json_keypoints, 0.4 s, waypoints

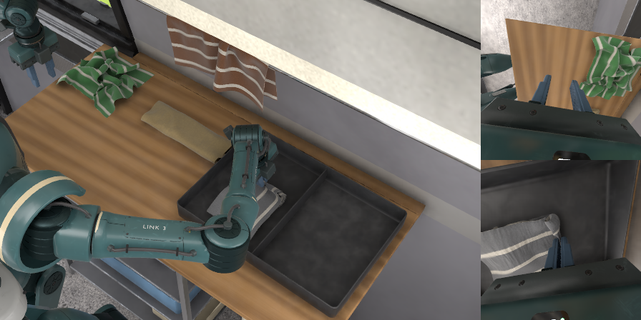R 546 -340 31, 26 0 -96, 96 -1 26, 4. L 408 239 143, 0 0 -100, 100 -9 0, 38. Base. Camera -254 -878 1290, 50 38 -78, 60 -80 0
{"right": {"points": [514.0, -339.6, 146.8, 534.4, -340.0, 28.0, 557.1, -340.2, 34.2]}, "left": {"points": [408.3, 238.9, 263.1, 437.4, 236.6, 143.1, 379.6, 242.0, 143.0]}, "base": [0.0, 0.0, 0.000]}

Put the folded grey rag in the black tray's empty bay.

{"right": {"points": [516.2, -340.0, 143.4, 538.4, -340.5, 25.1, 557.7, -340.7, 30.4]}, "left": {"points": [408.3, 238.8, 263.0, 437.4, 236.5, 143.1, 379.6, 241.9, 143.0]}, "base": [0.0, -0.1, 0.000]}
